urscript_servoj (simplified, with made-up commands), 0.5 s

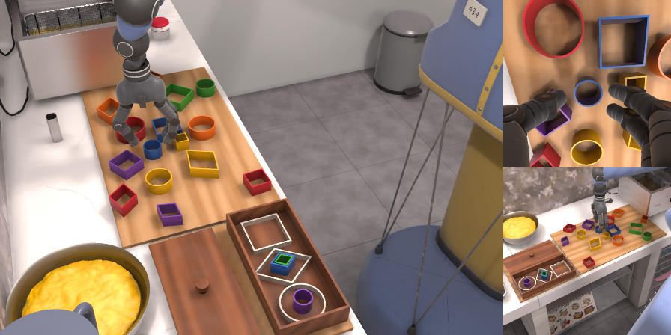R joints 110 39 -127 90 -68 17 -25, 834 -342 68, -4 0 -100, -96 28 4, 55, tips 0 -39 177, 15 38 178, -15 39 178. Torso joints 642. Base. Camera 1139 753 958, -35 -66 -67, -88 47 0
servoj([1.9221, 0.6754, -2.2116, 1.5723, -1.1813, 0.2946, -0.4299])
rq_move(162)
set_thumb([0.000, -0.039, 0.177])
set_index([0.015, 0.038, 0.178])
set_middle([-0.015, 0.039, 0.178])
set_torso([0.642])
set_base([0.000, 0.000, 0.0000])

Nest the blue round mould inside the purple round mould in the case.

servoj([1.8940, 0.6750, -2.2108, 1.5695, -1.1641, 0.2739, -0.4271])
rq_move(193)
set_thumb([0.000, -0.029, 0.176])
set_index([0.015, 0.029, 0.178])
set_middle([-0.015, 0.029, 0.178])
set_base([0.000, 0.000, 0.0002])
